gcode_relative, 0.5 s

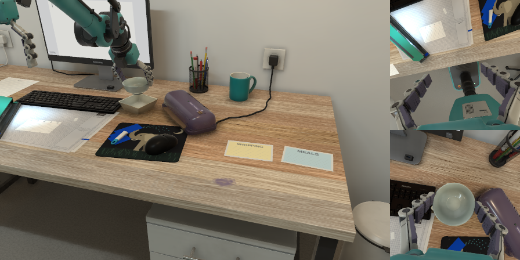R 854 -114 109, 49 -1 -87, 0 -100 1, 96. L 503 56 263, 0 0 -100, 0 -100 0, 116. Camera -147 -625 520, 84 25 -49, 28 -96 -1

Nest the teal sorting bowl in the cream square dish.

T1 G91 G1 X2.1 Y-1.2 Z-40.6 A0.0 B0.0 C0.0 S87.0
T2 G91 G1 X-0.2 Y-0.6 Z-0.4
